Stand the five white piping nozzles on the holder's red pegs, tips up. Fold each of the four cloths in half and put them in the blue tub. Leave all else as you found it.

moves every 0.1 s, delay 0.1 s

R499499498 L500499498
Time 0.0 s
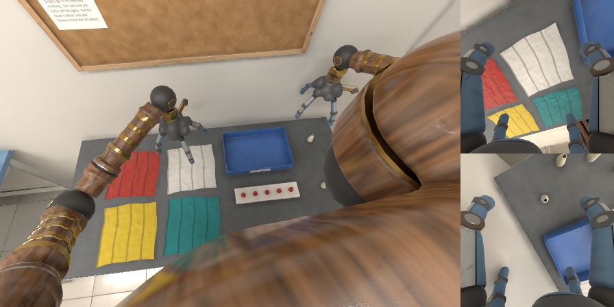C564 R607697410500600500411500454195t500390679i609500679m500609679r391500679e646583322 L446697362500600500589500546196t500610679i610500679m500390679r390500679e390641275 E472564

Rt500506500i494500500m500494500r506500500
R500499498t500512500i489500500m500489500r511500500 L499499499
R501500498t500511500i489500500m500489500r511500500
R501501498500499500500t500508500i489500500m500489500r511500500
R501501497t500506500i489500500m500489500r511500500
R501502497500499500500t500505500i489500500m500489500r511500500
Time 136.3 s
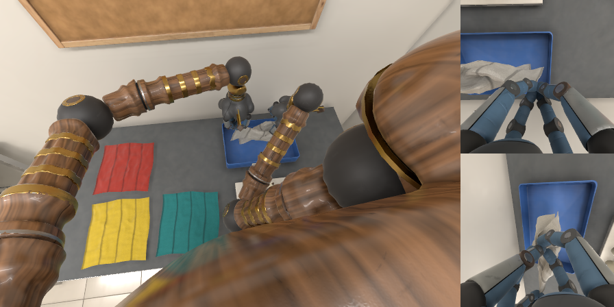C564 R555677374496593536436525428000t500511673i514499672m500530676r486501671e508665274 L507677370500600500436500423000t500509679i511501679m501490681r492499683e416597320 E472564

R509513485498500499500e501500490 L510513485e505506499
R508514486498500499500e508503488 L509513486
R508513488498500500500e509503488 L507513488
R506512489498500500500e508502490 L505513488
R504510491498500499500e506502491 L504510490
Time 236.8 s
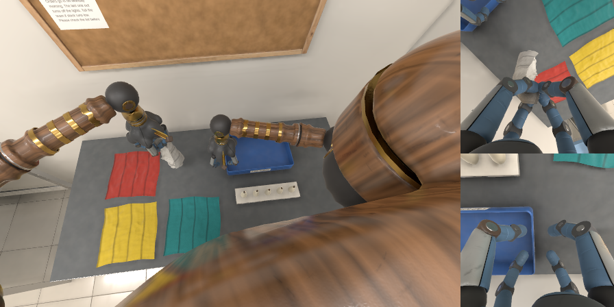C564 R493724354500600500423500564061t500460678i540500679m500540679r460500679e594644331 L428676344500600500531500405005t500512675i511503675m498488675r490500674e354603272 E472564

L504501491500483500500
L504502491500483500500
L504502491500484500500
L504502491500484500500
L504502491500484500500e503509496
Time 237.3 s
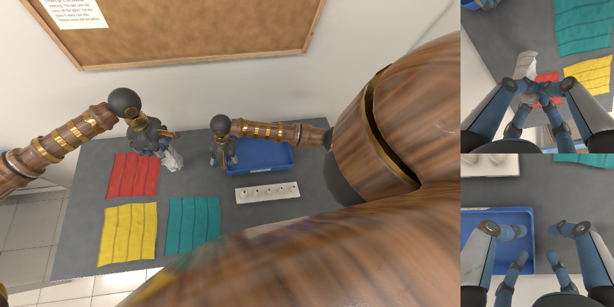C564 R493724354500600500423500564061t500460678i540500679m500540679r460500679e594644331 L430677340500600500559500419005t500512675i511503675m498488675r490500674e355609268 E472564

L504501491500483500500e503508496
L504501491500483500500
L504502491500484500500
L504502491500484501500
L504502491500483501500
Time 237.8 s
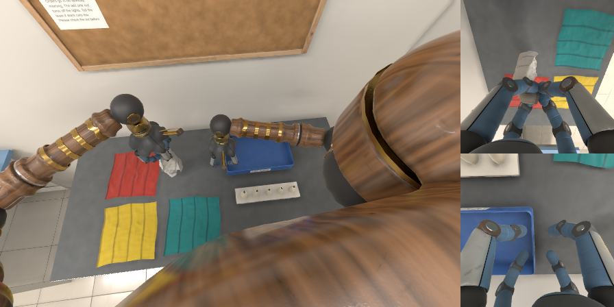C564 R493724354500600500423500564061t500460678i540500679m500540679r460500679e594644331 L432678336500600500581499442005t500512675i511503675m499488675r490500674e357616265 E472564

L504502491500483500500
L504502491500484500500e503509494
L503502491500484500500e499499498
L503502491500485500500e495493501
L503501492500486500500e498497500
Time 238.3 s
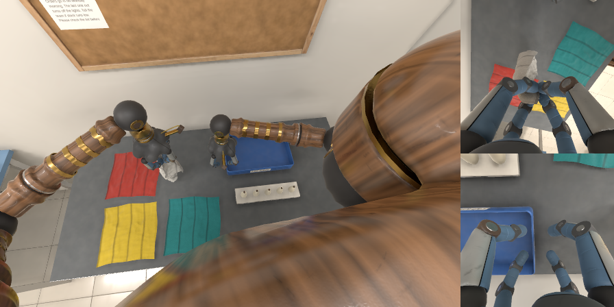C564 R493724354500600500423500564061t500460678i540500679m500540679r460500679e594644332 L434679332500600500595500470005t500512675i511503675m499488676r490500674e358621262 E472564

L503501494500488500500e502504498
L502500495500491500500e503506497
L502500495500494500500e502505498
L502500496500496500500
L501500498500498500500
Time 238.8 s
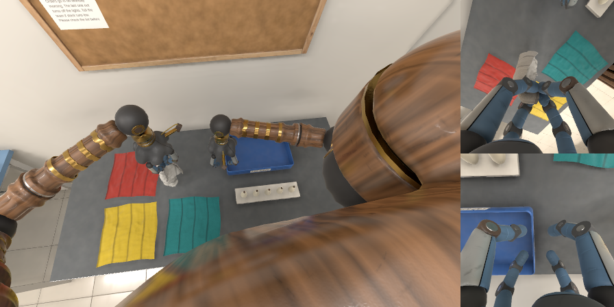C564 R492724354500600500423500564061t500460678i540500679m500540679r460500679e594644331 L436680329500600500599500490005t500512675i511503675m499488676r490500674e358622260 E472564

hold
hold
hold
hold
hold
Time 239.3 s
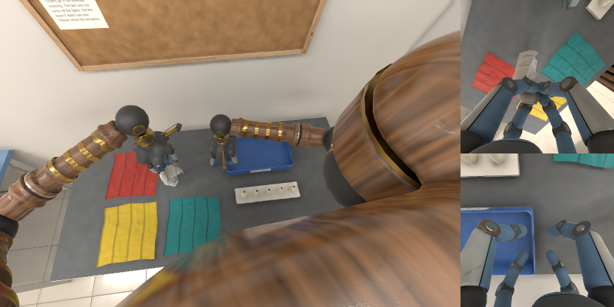C564 R493724354500600500423500564061t500460678i540500679m500540679r460500679e594644331 L436680329500600500600500492005t500512675i511503675m499488676r490500674e359622260 E472564

hold
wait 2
L500503501
L499507504
L499513509
L498518514
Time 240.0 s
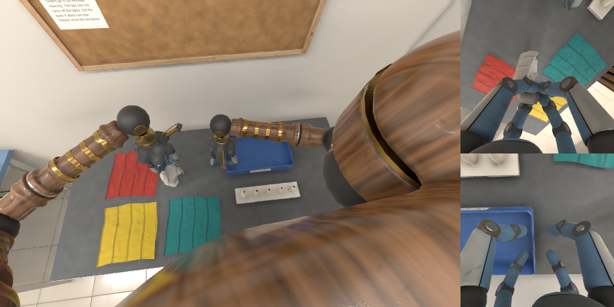C564 R493724354500600500423500564061t500460678i540500679m500540679r460500679e594644332 L436682330500600500600500492005t500512675i511503675m499488676r490500674e359623261 E472564

L499524518e507503508
L499527521e509504510
L498528522e510505510
L498528521e510506509
L498527521e511505510
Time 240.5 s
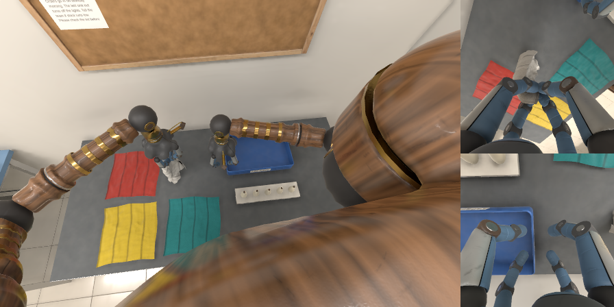C564 R492724354500600500423500564061t500460678i540500679m500540679r460500679e594644331 L435697342500600499600500492005t500512675i511503675m499488676r490500674e364625265 E472564

L498527522e512505511
L498527522e513505512
L498527523e514505513
L497526524e514504514
L497526523e515504515
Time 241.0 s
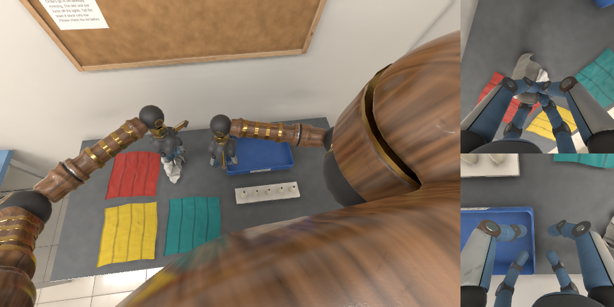C564 R493724354500600500423500564061t500460678i540500679m500540679r460500679e594644331 L434712354500600499600500492005t500512675i511503675m499488676r490500674e371628272 E472564

L498526523e517503515
L498526524e518502517
L497525524e519502518
L497525524e521502518
L497525525e523501519
